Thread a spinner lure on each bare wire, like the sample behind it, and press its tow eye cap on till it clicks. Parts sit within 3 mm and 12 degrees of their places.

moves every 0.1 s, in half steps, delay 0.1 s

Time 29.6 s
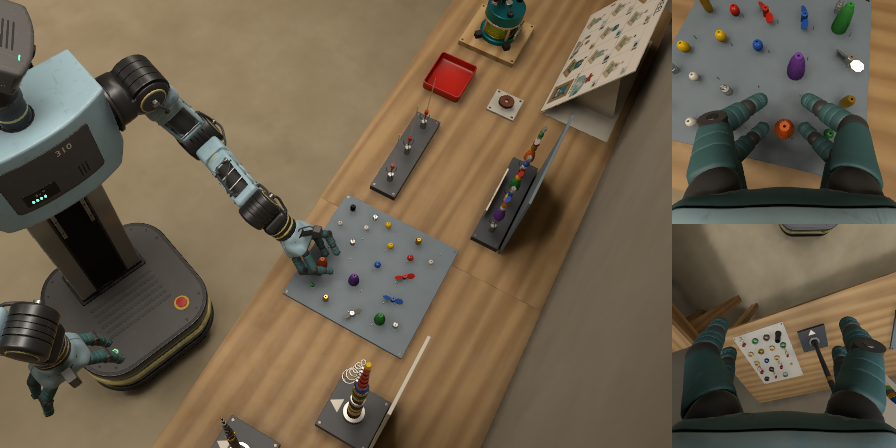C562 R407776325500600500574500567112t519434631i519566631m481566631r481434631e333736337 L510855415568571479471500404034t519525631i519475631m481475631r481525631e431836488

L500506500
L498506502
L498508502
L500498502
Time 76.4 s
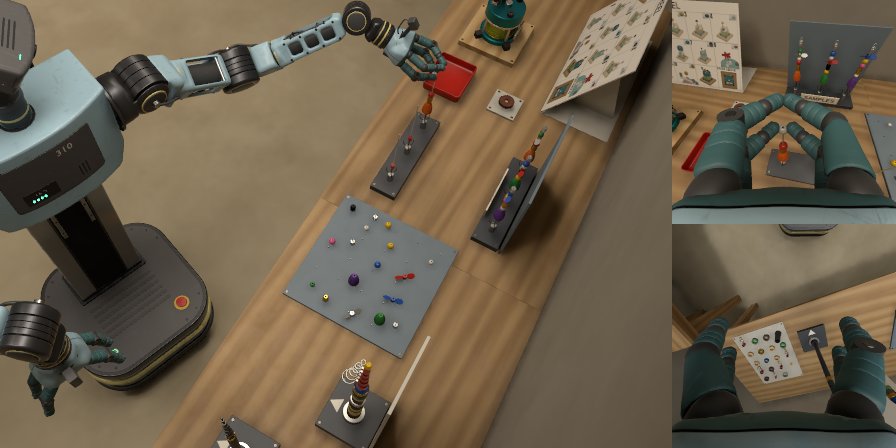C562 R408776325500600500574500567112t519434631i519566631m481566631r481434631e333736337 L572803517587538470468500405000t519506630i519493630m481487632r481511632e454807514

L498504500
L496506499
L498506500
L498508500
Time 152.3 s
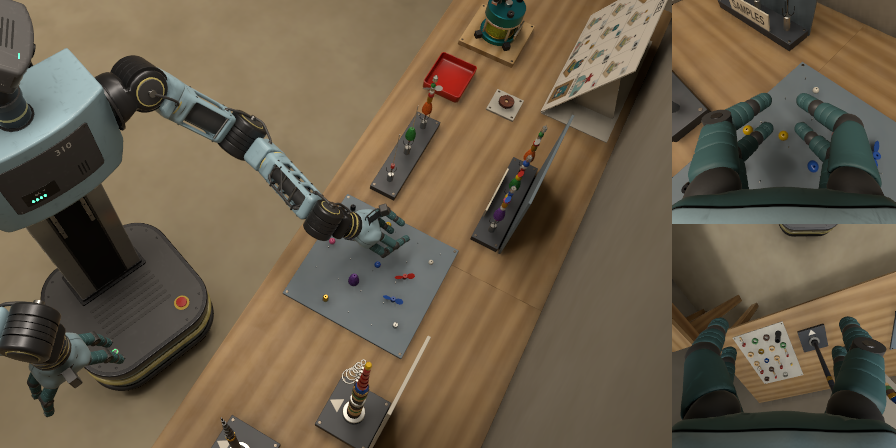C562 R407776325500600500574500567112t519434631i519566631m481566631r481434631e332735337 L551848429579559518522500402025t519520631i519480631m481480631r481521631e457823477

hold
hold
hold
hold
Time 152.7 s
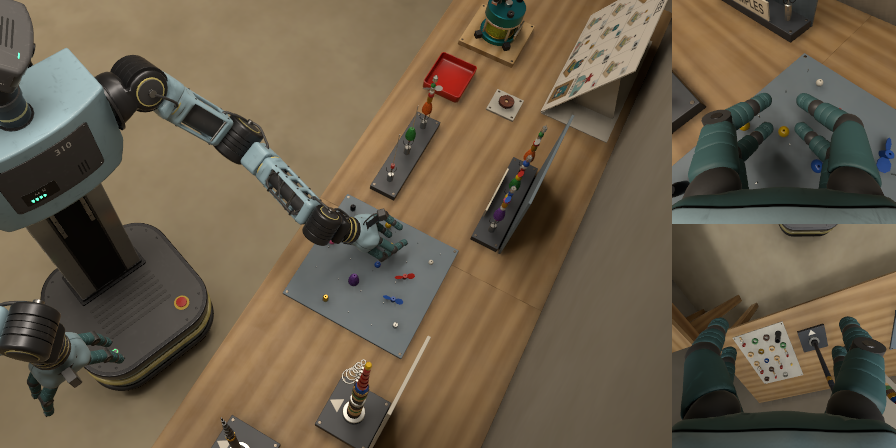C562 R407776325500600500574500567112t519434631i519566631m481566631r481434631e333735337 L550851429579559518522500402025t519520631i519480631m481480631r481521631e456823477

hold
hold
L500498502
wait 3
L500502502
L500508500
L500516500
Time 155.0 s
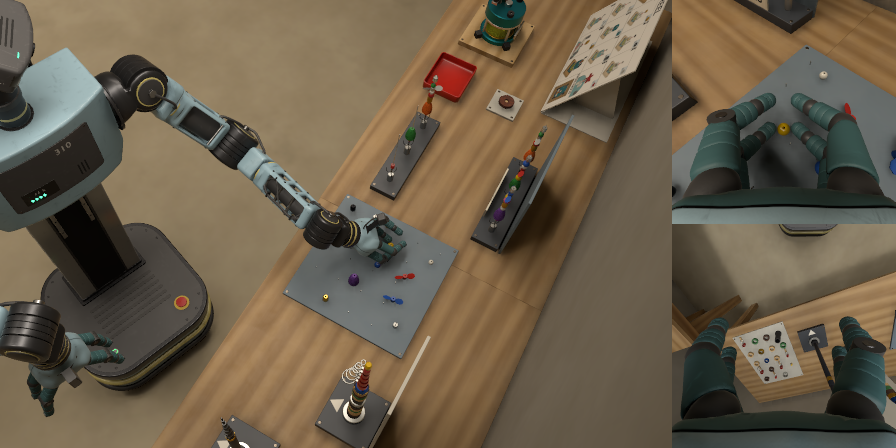C562 R407776325500600500574500567112t519434631i519566631m481566631r481434631e333734337 L551855429579559518522500402013t519514631i519484631m481484631r481516631e454825475

Lt500494500i500505500m500504501r500495500
Lt500494500i500505500m500499500r500499500
Lt500495500i500505500
Li500505500
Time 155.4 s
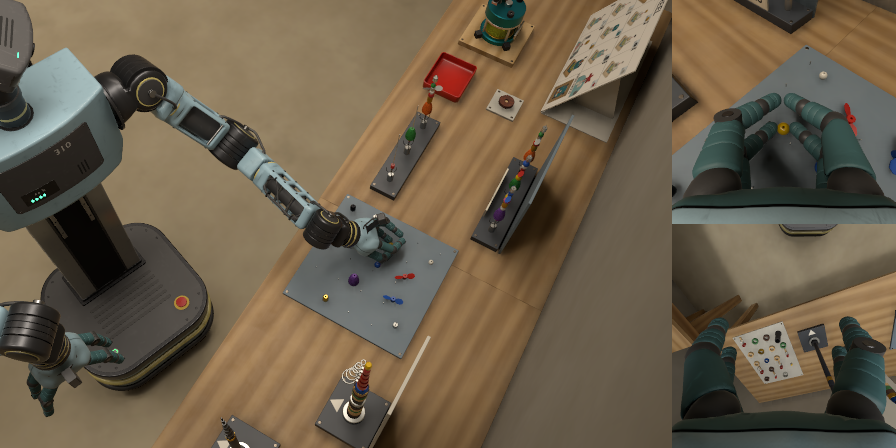C562 R407776325500600500574500567112t519434631i519566631m481566631r481434631e333734337 L551855429579559518522500402000t519506632i519491631m481484631r481514632e454825475

Lt500498499i500502499m500503499r500497499
L500494502t500495498i500506497m500508498r500492497
L500486502t500496498i500505497m500507498r500493498
L500468502r500494498
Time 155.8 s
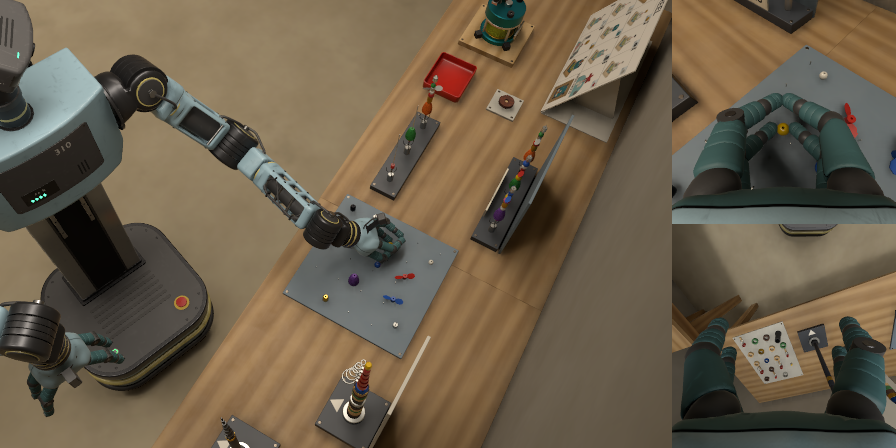C562 R407776325500600500574500567112t519434631i519566631m481566631r481434631e333734337 L551855429579559518522500402000t519504631i519492631m481486631r481513631e454825475

L497444504
L498418510500508500500
L499396518500520500500e517484542
L501382531500530500500e519476564
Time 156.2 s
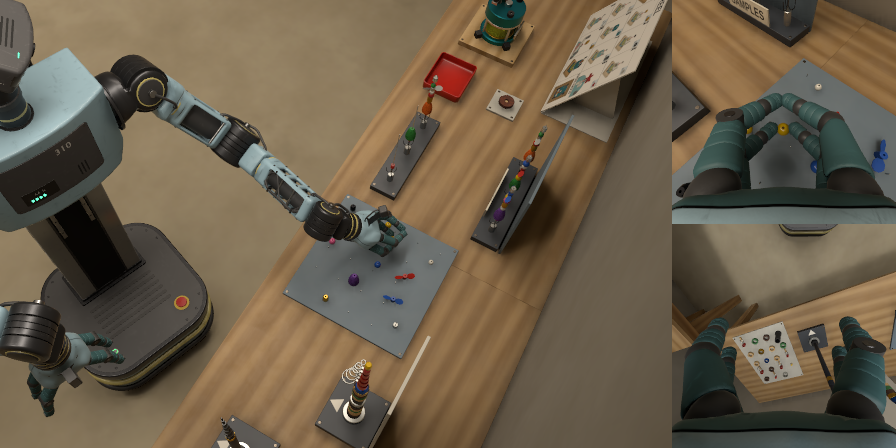C562 R407776325500600500574500567112t519434631i519566631m481566631r481434631e333734337 L551846430579559516520500402000t519504631i519492631m481486631r481513631e455824476

L502376543500536498500t500498499i500504498e518470579
L504380558500538498500e515464586
L504384570500538500500
L504392580500538500500
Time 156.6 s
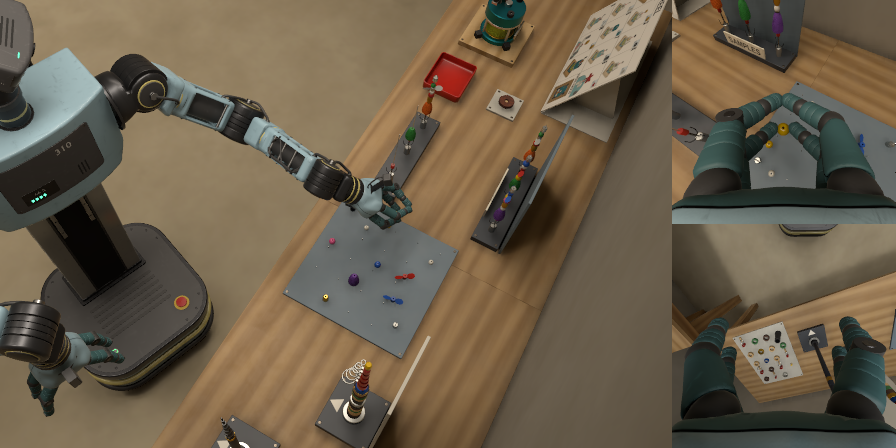C562 R407776325500600500574500567112t519434631i519566631m481566631r481434631e333735337 L551826437581559500500500400000t519504631i519492631m481486631r481513631e457820488

L504398590500540500500
L506408599500540498500
L507416605500540498500
L508424611500538498500
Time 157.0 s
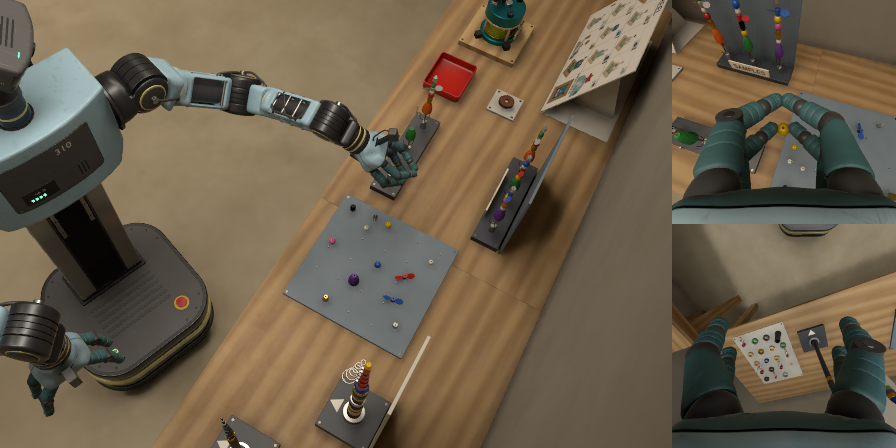C562 R407776325500600500574500567112t519434631i519566631m481566631r481434631e333735337 L553810452579559481477500403000t519504631i519492631m481486631r481513631e456814502

L509434618500538500500t500498499
L510444624500538500500
L512456626500538500500i500503499
L513470628500538498500
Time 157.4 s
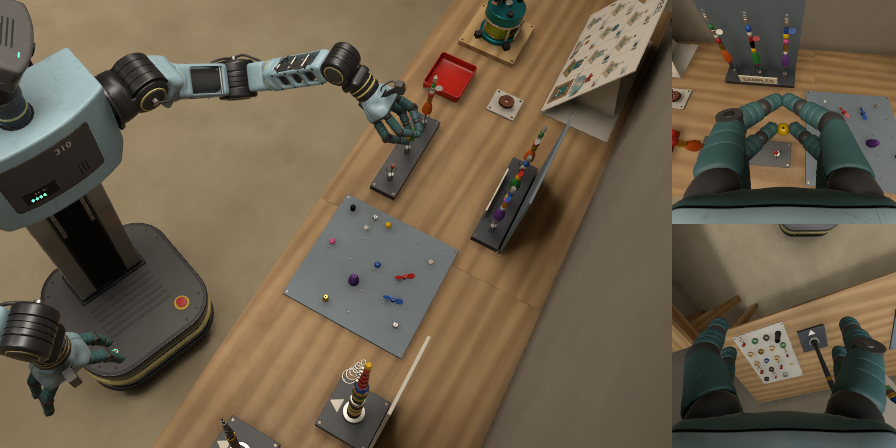C562 R407776325500600500574500567112t519434631i519566631m481566631r481434631e333735337 L554800471572559464456499410000t519505631i519492631m481486631r481513631e454810510

L515482629500536498500
L514500614500530498500
L514516592
L511526563
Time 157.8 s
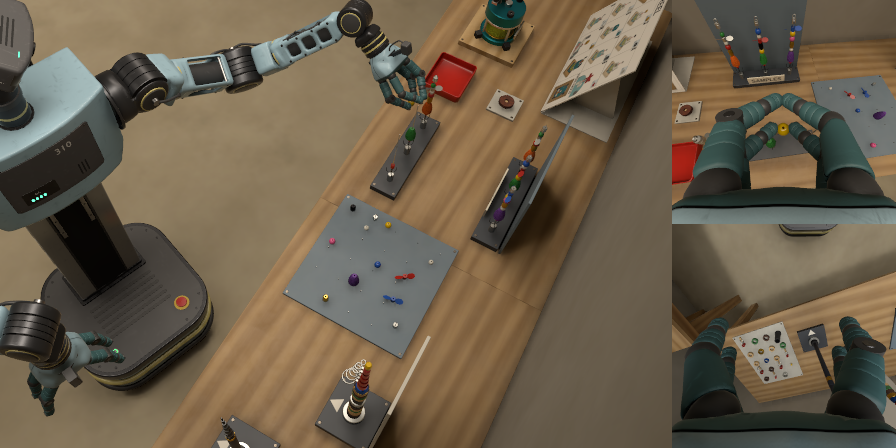C562 R407776325500600500574500567112t519434631i519566631m481566631r481434631e333735337 L557798493563558449438499422000t519505631i519491631m481486631r481513631e457804513

L508526536
L503518517502500500500
hold
hold
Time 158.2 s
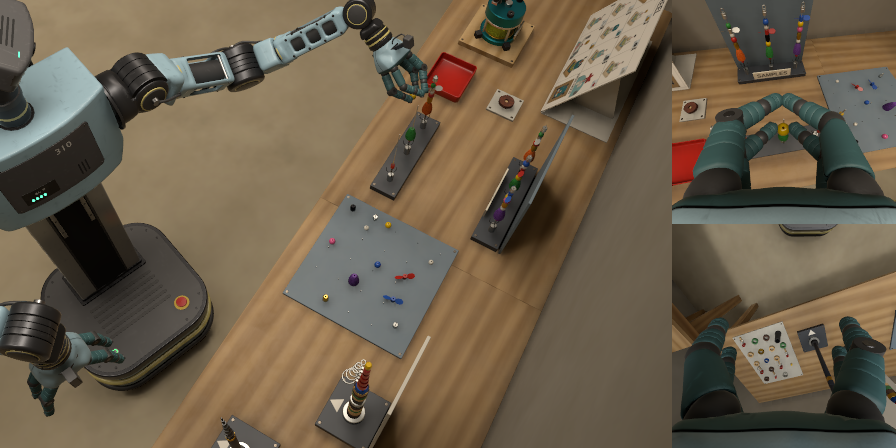C562 R407776325500600500574500567112t519434631i519566631m481566631r481434631e333735336 L559802498563558449437499422000t519505631i519491631m481486631r481513631e457804513

hold
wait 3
L496498497
hold
hold
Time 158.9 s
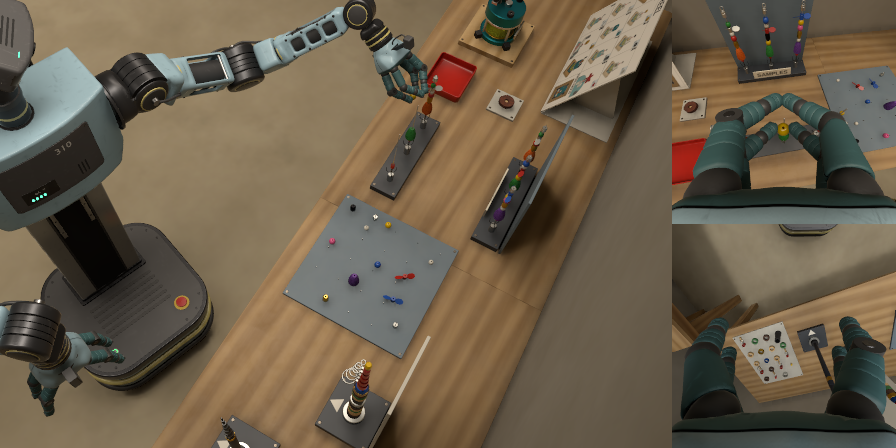C562 R407776325500600500574500567112t519434631i519566631m481566631r481434631e333735337 L559802498563559449437500422000t519505631i519491631m481486631r481513631e457804513

hold
L503498494
L508498489
L513498486
L515500484
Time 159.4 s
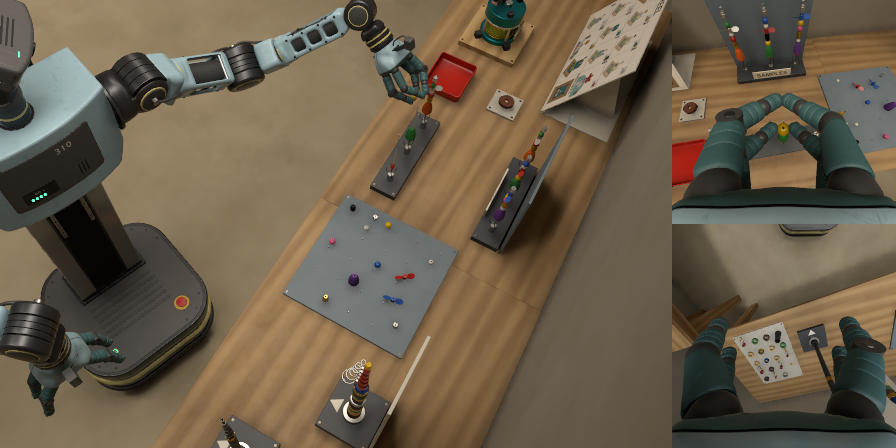C562 R407776325500600500574500567112t519434631i519566631m481566631r481434631e333735337 L559802497563559449437500422000t519505631i519491631m481486631r481513631e457803513

L512502488
L508504491
L501504496
L498502500
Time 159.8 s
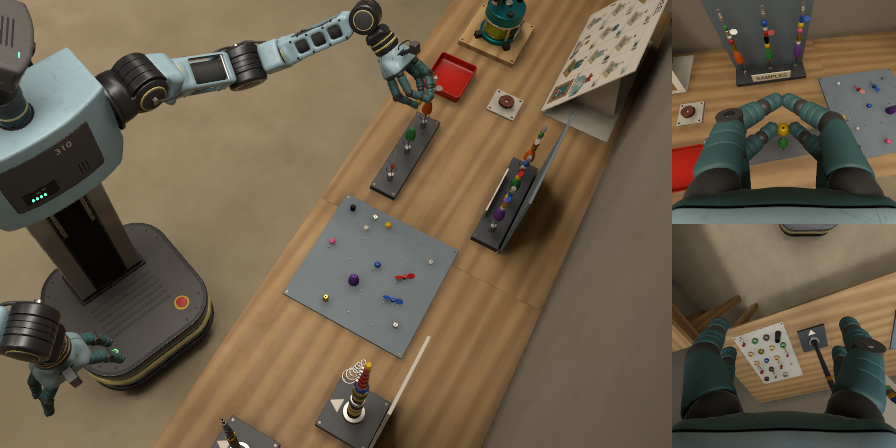C562 R407776325500600500574500567112t519434631i519566631m481566631r481434631e333735337 L562803495563559449437500422000t519505631i519491631m481486631r481513631e459802512

L496504499
L496504499
L496508499
L498510502
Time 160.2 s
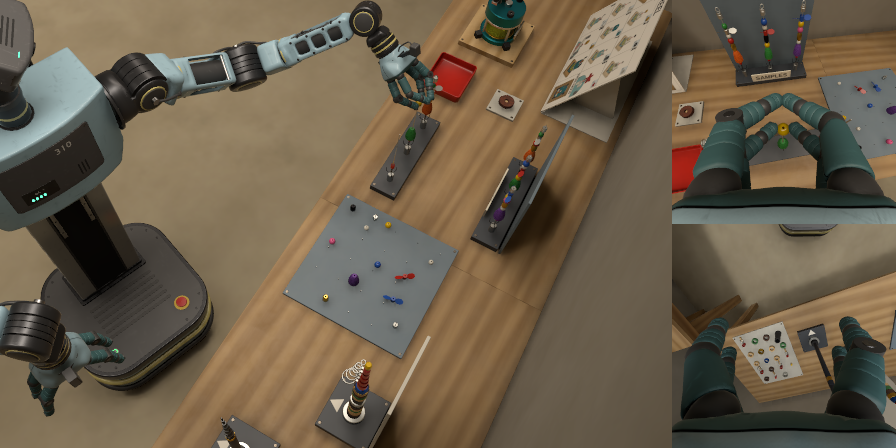C562 R407776325500600500574500567112t519434631i519566631m481566631r481434631e333735337 L562804495563559449437500422000t519505631i519491631m481486631r481513631e458803512

L498514502
L498520502
L496534499
L496548499e488518500
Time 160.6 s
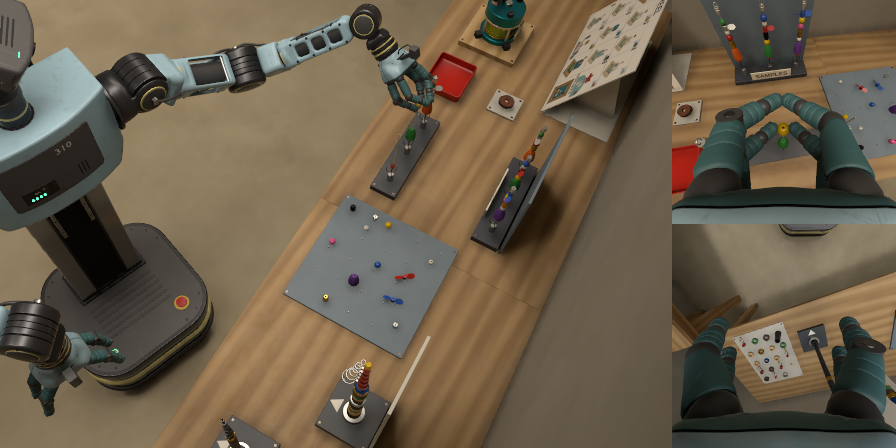C562 R407776325500600500574500567112t519434631i519566631m481566631r481434631e333735337 L562806495563559449437500422000t519505631i519491631m481486631r481513631e458804512

L496564499
L498572502
L498572502
L496562499
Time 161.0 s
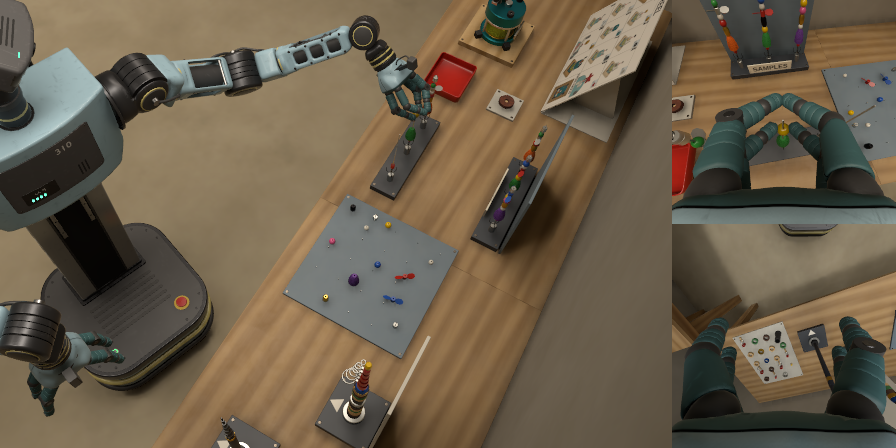C562 R407776325500600500574500567112t519434631i519566631m481566631r481434631e333735337 L562818495563559449437500422000t519505631i519491631m481486631r481513631e455808511

L496546499
L496530499
hold
hold
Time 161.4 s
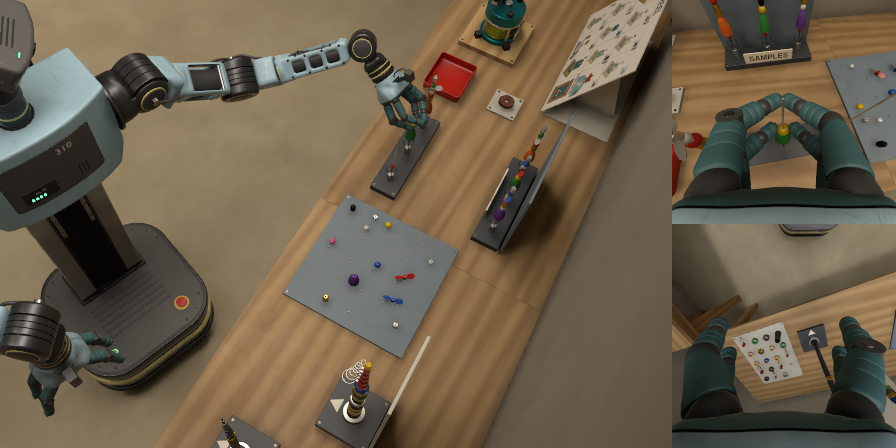C562 R407776325500600500574500567112t519434631i519566631m481566631r481434631e333735337 L562825495563559449437500422000t519505631i519491631m481486631r481513631e454811510

hold
Lt500499499
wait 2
Lt500500499i500502499m500504499r500495498
Lt500506500i500496500m500500499r500500499
Lt500513500i500490500m500496500r500505499
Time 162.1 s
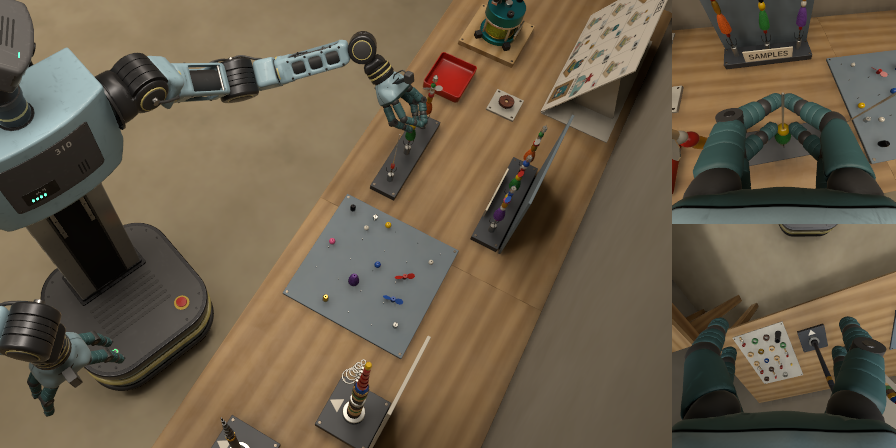C562 R407776325500600500574500567112t519434631i519566631m481566631r481434631e333735337 L562826495563559449437500422000t519505631i519492631m481486631r481513631e454811510

Lt500514501i500488501m500495500r500507500
Lm500495500r500506500
Li500495500
Lt500501500i500499500
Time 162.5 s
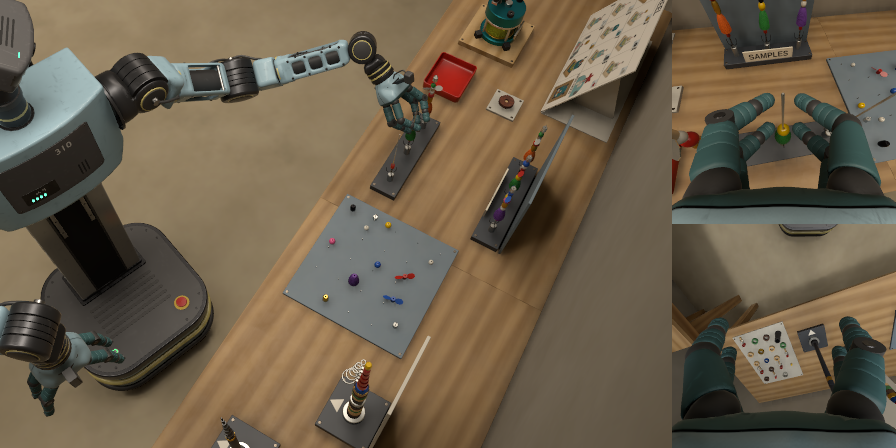C562 R407776325500600500574500567112t519434631i519566631m481566631r481434631e333735337 L562826495563559449437500422022t519519631i519481631m481481631r481519631e454811510

hold
L493494505
L484488511
L468478521
L450468529
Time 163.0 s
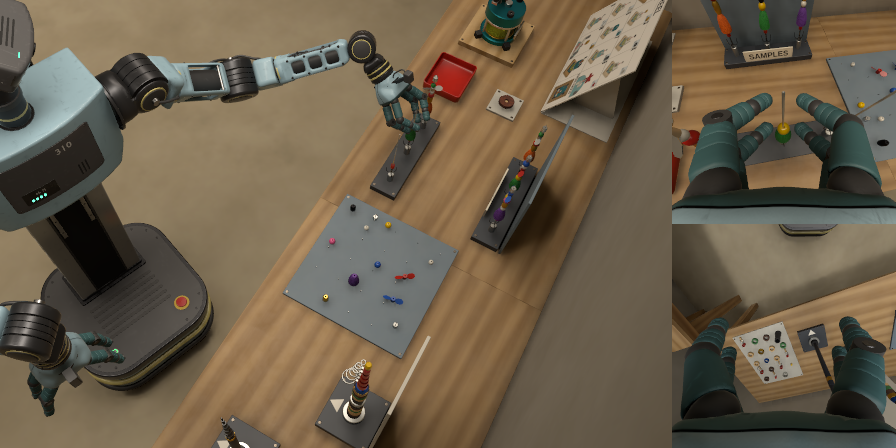C562 R407776325500600500574500567112t519434631i519566631m481566631r481434631e333735337 L562826495563559449437500422024t519520631i519480631m481480631r481520631e454811510

L430468514502498500500
L415482478503496505500
L412502437505494507500
L418520406506494509500
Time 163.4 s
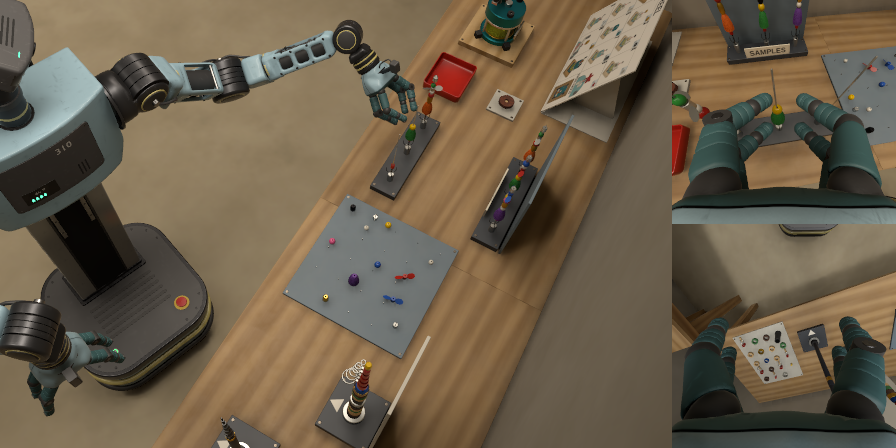C562 R407776325500600500574500567112t519434631i519566631m481566631r481434631e333735337 L552821498563559450438500421024t519520631i519480631m481480631r481520631e446815512

L428534391504494509500
L438544385504494509500e452536483
L446550384504494509500
L450556383504494509500
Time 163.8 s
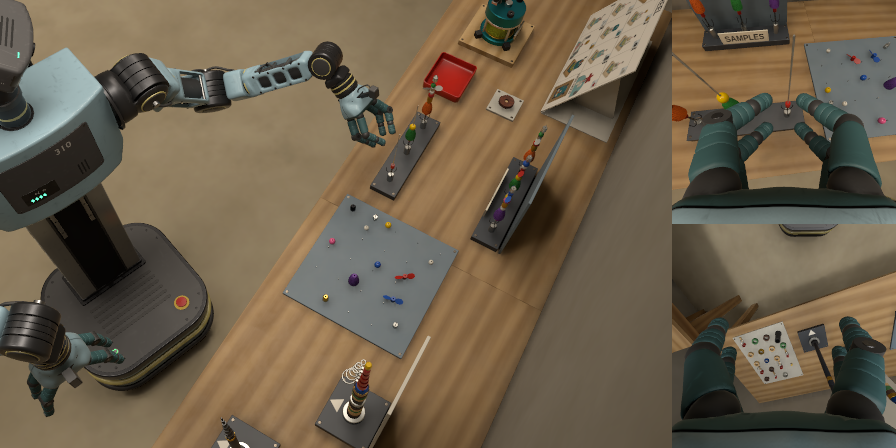C562 R407776325500600500574500567112t519434631i519566631m481566631r481434631e333735337 L540826481562564456442500419024t519520631i519480631m481480631r481520631e436824510

L454562386504494509500
L457570390504494509500
L464572406
L473570428503496505500
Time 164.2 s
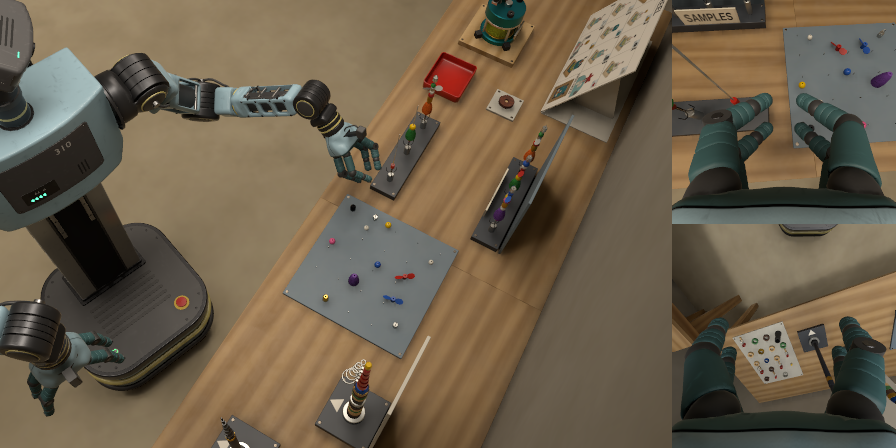C562 R407776325500600500574500567112t519434631i519566631m481566631r481434631e333735337 L532837462561569460445500416024t519520631i519480631m481480631r481520631e431828506

L480558452
L489542474
L494526489
hold
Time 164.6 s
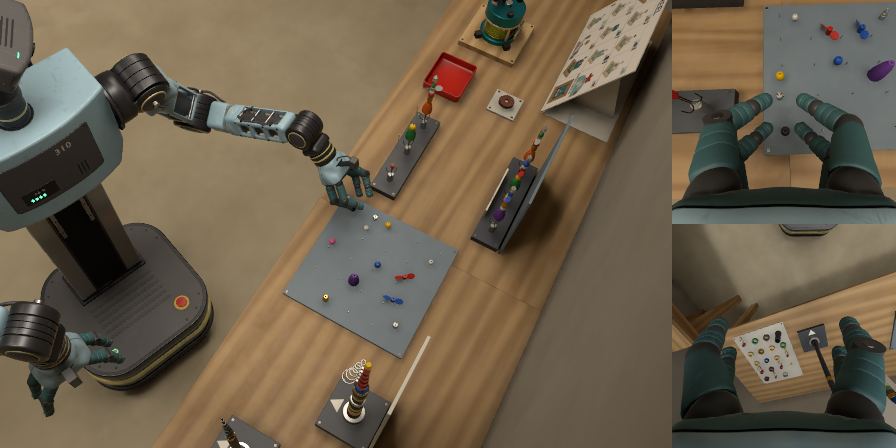C562 R407776325500600500574500567112t519434631i519566631m481566631r481434631e333735337 L529847452560571463447500415024t519520631i519480631m481480631r481520631e428832501

L498504502
hold
hold
hold
hold
